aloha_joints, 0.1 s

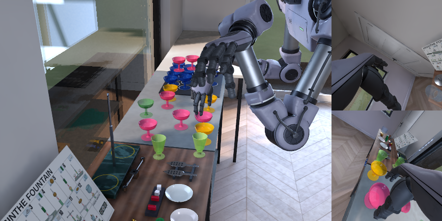R joints -12 9 122 39 -86 -51, 352 -210 106, 0 0 -100, 50 87 0, 89, tips 15 -5 124, 25 98 125, 5 99 125, -11 40 66, -27 38 59. L joints 20 19 138 -39 -109 8, 387 465 476, 10 57 -81, -68 -56 -48, 96, tips 15 12 123, 26 -105 124, 5 -106 125, -16 -106 122, -40 -102 103. Torso joints 740. Base. Camera 470 1165 762, 3 -90 -44, -100 -3 -1
[0.342, 0.326, 2.410, -0.675, -1.897, 0.138, 1.00, 0.015, 0.012, 0.123, 0.026, -0.105, 0.124, 0.005, -0.106, 0.125, -0.016, -0.106, 0.122, -0.040, -0.102, 0.103, -0.216, 0.154, 2.131, 0.675, -1.509, -0.887, 0.92, 0.015, -0.005, 0.124, 0.025, 0.098, 0.125, 0.005, 0.099, 0.125, -0.011, 0.040, 0.066, -0.027, 0.038, 0.059, 0.740, 0.000, 0.000, 0.000]

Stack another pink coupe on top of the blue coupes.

[0.343, 0.325, 2.410, -0.676, -1.897, 0.137, 1.00, 0.015, 0.012, 0.123, 0.026, -0.105, 0.124, 0.005, -0.106, 0.125, -0.016, -0.106, 0.122, -0.040, -0.102, 0.103, -0.219, 0.138, 2.043, 0.667, -1.443, -0.948, 0.87, 0.015, -0.002, 0.124, 0.025, 0.095, 0.125, 0.005, 0.095, 0.125, -0.011, 0.040, 0.066, -0.027, 0.038, 0.059, 0.740, 0.000, 0.000, 0.000]
